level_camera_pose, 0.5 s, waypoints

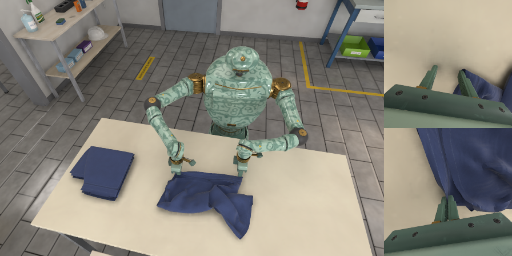R -98 1075 633, 1 100 0, -13 0 -99, 4. L 236 1092 647, 1 100 -1, -14 -1 -99, 50. Base. Camera 1106, -2 75 66, 100 3 0
R475769408501600500487500401004 L559773412501600499486499401050 B500500500

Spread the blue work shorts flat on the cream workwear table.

R472769407500600500487500401001 L559774412501600500486500401050
